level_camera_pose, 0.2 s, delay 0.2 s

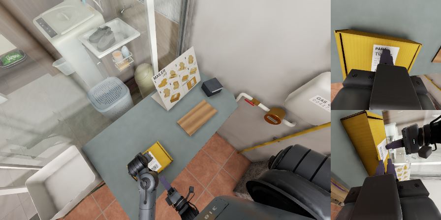R -14 800 -20, -63 21 75, -14 -98 16, 11. L -113 815 88, 3 97 25, 75 -19 63, 0. Base. Camera 1786, 0 89 45, 100 0 0
R496700245437521575486402516011 L472704272503597525575481563000 B500500500

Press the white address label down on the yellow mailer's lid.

R516692247437521575486402516011 L478704265503597525575481563000
